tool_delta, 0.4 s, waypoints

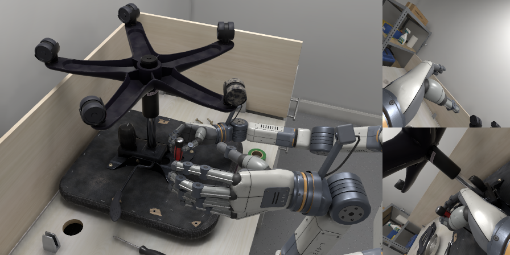R -9 824 930, -48 -6 -87, -87 -10 48, 18, tips 15 28 124, 19 61 125, 5 61 125, -13 61 121, -28 57 109. L 32 452 480, -79 7 61, 61 28 74, 96, tips 15 12 123, 21 -106 124, 4 -106 125, -13 -107 122, -28 -104 102. Camera 1033, 2 63 78, 100 -3 0

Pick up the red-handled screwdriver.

R499496492500506497485t500528490i500481492m500492497r500497499l500500500 L500500500
